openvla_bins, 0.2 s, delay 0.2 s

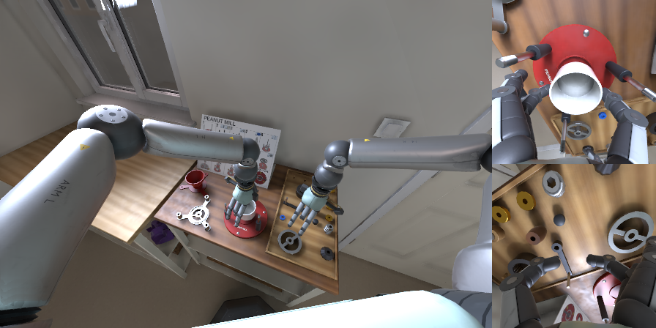R 248 194 667, -1 70 72, -66 53 -53, 37, tips 0 -29 129, 23 102 129, 0 25 131, -23 98 133. L -1 176 675, 0 70 71, 65 -54 53, 73, tips 0 49 145, 23 -77 145, 0 -42 147, -23 -78 145. Base. Camera 694, 0 -70 -71

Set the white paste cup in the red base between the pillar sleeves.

128 128 128 128 128 128 71 128 128 128 128 128 128 128 128 128 128 128 128 128 128 128 128 128 128 118 128 128 128 128 128 128 128 128 128 128 128 128 128 128 128
